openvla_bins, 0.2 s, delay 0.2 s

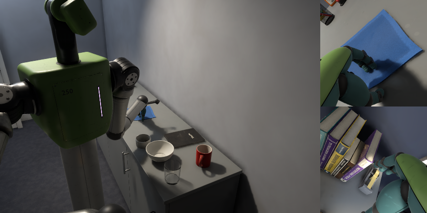R -53 469 532, 0 90 44, 39 41 -82, 96, tips 15 -12 123, 21 106 124, 4 106 125, -13 107 122, -28 104 102. L -125 83 1666, -2 87 49, 24 48 -84, 43, tips 15 -27 124, 21 -84 125, 4 -87 125, -10 -34 63, -20 -35 59. Camera 1552, 0 -90 -44

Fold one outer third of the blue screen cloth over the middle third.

128 128 128 128 128 128 255 128 128 128 128 128 128 128 128 128 128 128 128 128 128 128 128 128 128 128 128 128 68 127 126 128 128 128 128 128 128 128 128 128 128 128 128 128
